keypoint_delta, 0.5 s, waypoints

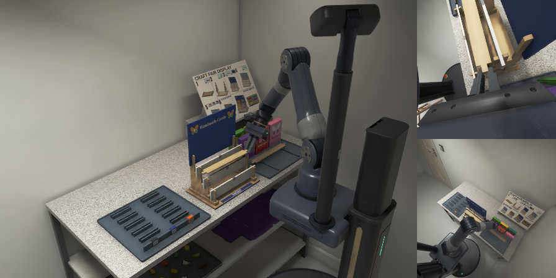R 164 881 1561, -43 82 -39, -67 0 74, 12. Base. Camera 1821, -1 46 89, 100 2 0

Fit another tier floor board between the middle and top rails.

R494501502493498505505498492 B500500500
